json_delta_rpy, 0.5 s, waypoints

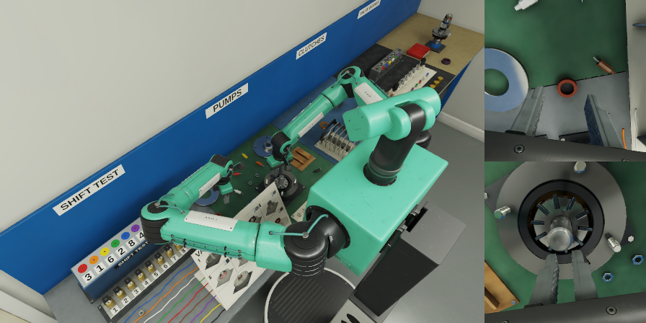R 492 -152 95, 0 0 -100, 27 96 0, 16. L 546 133 140, 0 0 -100, -94 34 0, 45. Base. Camera -68 572 1273, 47 -42 -77, -69 -73 -2

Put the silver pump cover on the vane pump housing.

{"right": {"position": {"x": -0.1, "y": -0.2, "z": 27.1}, "rotation": {"roll": -0.1, "pitch": 0.2, "yaw": -0.1}}, "left": {"position": {"x": 0.0, "y": 0.2, "z": 0.0}}, "base": {"forward": 0.0, "left": -0.2, "turn_left": 0.0}}
